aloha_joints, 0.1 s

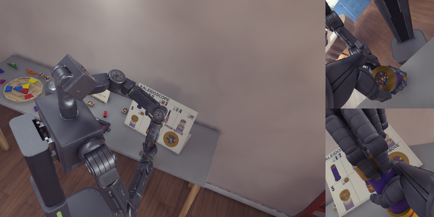R joints 6 26 -44 89 -5 4 107, 473 -10 854, 19 95 -26, 98 -18 5, 11, tips 13 17 103, 17 44 103, 4 37 101, -10 42 101, -20 54 92. L joints 81 6 -106 70 112 -70 -92, 463 -42 919, 21 11 -97, 84 49 24, 53, tips 11 -6 105, 20 -73 105, 4 -71 105, -8 -36 47, -18 -35 43. Torso joints 802. Base. Camera -148 -701 2128, 49 49 -72, 80 -59 14
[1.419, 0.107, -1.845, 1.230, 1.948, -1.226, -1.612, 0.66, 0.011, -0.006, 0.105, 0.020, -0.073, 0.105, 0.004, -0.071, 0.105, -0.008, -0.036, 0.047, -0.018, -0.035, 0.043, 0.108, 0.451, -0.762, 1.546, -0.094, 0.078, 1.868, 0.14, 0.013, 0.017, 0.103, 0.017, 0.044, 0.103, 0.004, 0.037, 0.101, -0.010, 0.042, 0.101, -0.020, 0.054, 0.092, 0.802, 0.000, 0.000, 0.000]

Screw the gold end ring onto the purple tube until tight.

[1.459, 0.035, -1.919, 1.167, 2.014, -1.318, -1.916, 0.49, 0.011, -0.009, 0.105, 0.020, -0.072, 0.105, 0.004, -0.071, 0.105, -0.008, -0.035, 0.047, -0.018, -0.034, 0.044, 0.122, 0.464, -0.782, 1.537, -0.075, 0.077, 1.893, 0.00, 0.013, 0.039, 0.099, 0.017, 0.038, 0.101, 0.004, 0.037, 0.100, -0.009, 0.036, 0.098, -0.033, 0.050, 0.091, 0.801, 0.000, 0.000, 0.000]
